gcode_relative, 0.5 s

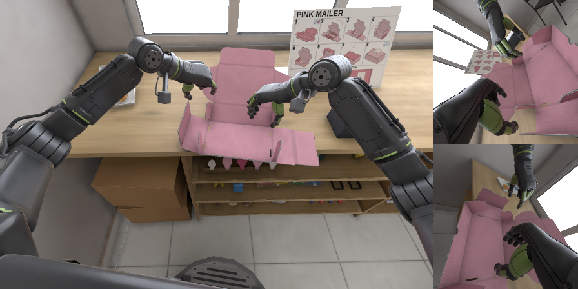R 542 -65 925, 2 2 -100, 47 88 3, 54, tips 15 12 124, 21 81 125, 4 81 126, -12 82 122, -27 83 109. L 605 131 945, 37 1 -93, -33 94 -12, 40, tips 15 -8 125, 15 -81 126, 6 -44 74, -10 -40 66, -21 -39 60. Base. Head 8 53. Camera 97 11 1369, 59 8 -80, 14 -99 0

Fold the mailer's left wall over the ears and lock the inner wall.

T1 G91 G1 X9.5 Y26.3 Z-69.0 A-2.9 B1.7 C17.8 S53.9
T2 G91 G1 X5.9 Y-4.3 Z-11.0 A3.7 B-3.4 C-8.1 S20.4
T2 M100 (thumb) -0.1 -5.7 -0.9
T2 M100 (index) 0.1 9.8 -0.8
